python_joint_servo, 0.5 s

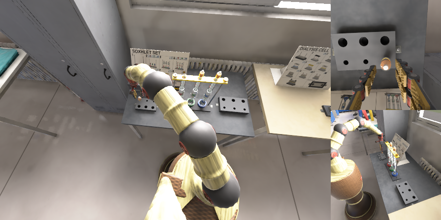R joints -51 52 25 55 0 48 40, 494 584 824, -1 0 -100, -19 98 0, 44. Torso joints 268. Base. Camera 35 218 1736, 40 12 -91, 29 -96 0
arm.servo_j([-0.897, 0.904, 0.428, 0.965, 0.008, 0.843, 0.699])
arm.gripper.move(0.044)
torso.move(0.268)
base.move(0.000, 0.000, 0.000)

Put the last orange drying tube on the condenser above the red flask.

arm.servo_j([-0.898, 0.948, 0.438, 0.946, 0.002, 0.801, 0.705])
arm.gripper.move(0.042)
